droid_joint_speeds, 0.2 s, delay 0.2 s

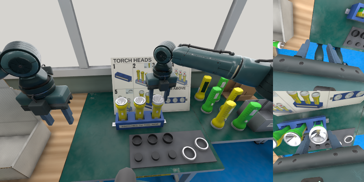R joints 87 30 -88 87 87 -91 52, 510 -128 170, 0 0 -100, 9 -100 0, 54. L joints 96 57 -89 122 96 -93 64, 379 216 221, 0 0 -100, -1 -100 0, 52. Torso joints 414. Base. Head -4 40. Camera 114 -6 551, 76 -5 -64, -7 -100 0

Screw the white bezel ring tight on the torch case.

[0.14, 0.00, -0.08, 0.00, 0.12, 0.00, 1.95, 0.56, 0.07, -0.01, 0.05, -0.02, 0.09, -0.07, 0.00, 0.53, -0.039, 0.000, 0.000, 0.00, 0.00, 0.00]
